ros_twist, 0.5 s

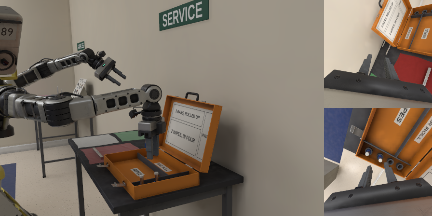R 358 -620 136, 0 0 -100, 91 42 0, 34. L 554 -143 362, 53 -60 -59, -75 0 -67, 36. Base. Camera -260 -1393 450, 64 75 -16, 75 -66 -3

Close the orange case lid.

right_twist: {linear: {x: 0.000, y: 0.000, z: 0.000}, angular: {x: 0.00, y: 0.00, z: 0.00}}
right_gripper: {position: 0.034}
left_twist: {linear: {x: 0.004, y: -0.047, z: 0.009}, angular: {x: -0.13, y: 0.04, z: 0.14}}
left_gripper: {position: 0.036}
cmd_vel: {linear: {x: 0.000, y: 0.000}, angular: {z: 0.000}}
